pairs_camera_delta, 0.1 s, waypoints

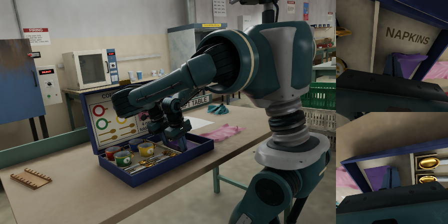R 68 157 1057, 26 88 40, -72 45 -53, 2. L -9 142 1143, 30 89 35, 71 -45 54, 2. Base. Camera 449, -10 -97 -24

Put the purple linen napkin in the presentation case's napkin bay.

R: position x=+0 y=+0 z=+0 rotation rx=-0.1 ry=+0.2 rz=+0.4 grip=+3 | L: position x=+0 y=+1 z=+0 rotation rx=-0.1 ry=-0.2 rz=+0.1 grip=+3 | base forward=+0 left=+0 turn_left=+0.0
